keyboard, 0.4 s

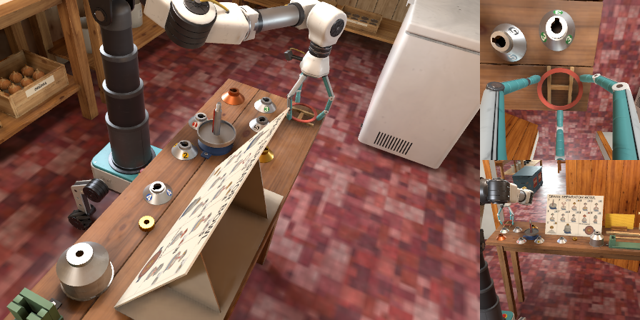R 273 691 942, 0 100 0, 79 0 61, 94, tips 0 -53 199, 46 26 200, -46 27 200. Base. Camera 715, 8 70 71, 99 -11 0

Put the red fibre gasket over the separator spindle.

> r85 w1 q6 x15
